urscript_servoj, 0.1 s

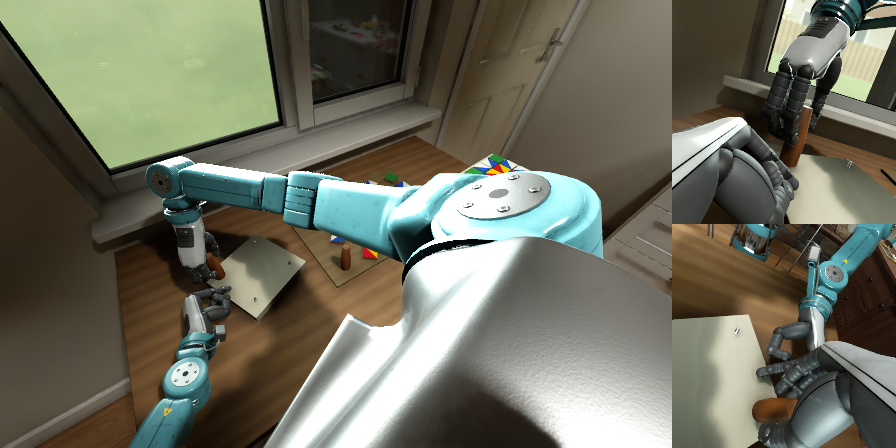R joints 64 21 -49 54 70 -95 -99, 546 -220 862, 15 -25 -96, -50 82 -29, 34, tips 15 22 124, 21 72 125, 4 72 125. L joints 39 -5 -71 53 -66 -14 166, 498 -198 811, 13 -88 -46, -99 -6 -16, 0, tips 21 -44 80, 17 -48 124, 6 -43 74. Torso joints 327. Base. Head -57 47. Camera 103 -67 1383, 37 -58 -73, -84 -54 0
servoj([1.1213, 0.3666, -0.8633, 0.9354, 1.2209, -1.6657, -1.7247]) # right
rq_move(163) # right
set_thumb([0.015, 0.022, 0.124]) # right
set_index([0.021, 0.072, 0.125]) # right
set_middle([0.004, 0.072, 0.125]) # right
servoj([0.6735, -0.0927, -1.2443, 0.9307, -1.1604, -0.2466, 2.8993]) # left
rq_move(255) # left
set_thumb([0.021, -0.044, 0.080]) # left
set_index([0.017, -0.048, 0.124]) # left
set_middle([0.006, -0.043, 0.074]) # left
set_torso([0.327])
set_base([0.000, 0.000, 0.0000])
set_head([-1.0032, 0.8127])

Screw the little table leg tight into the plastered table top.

servoj([1.1912, 0.3093, -0.9658, 0.8287, 1.2128, -1.7718, -2.2232]) # right
rq_move(192) # right
set_thumb([0.015, 0.030, 0.124]) # right
set_index([0.021, 0.066, 0.125]) # right
set_middle([0.004, 0.065, 0.125]) # right
servoj([0.6713, -0.1002, -1.2448, 0.9028, -1.1701, -0.2418, 2.9048]) # left
set_thumb([0.022, -0.045, 0.081]) # left
set_index([0.015, -0.056, 0.126]) # left
set_base([0.000, 0.000, -0.0003])
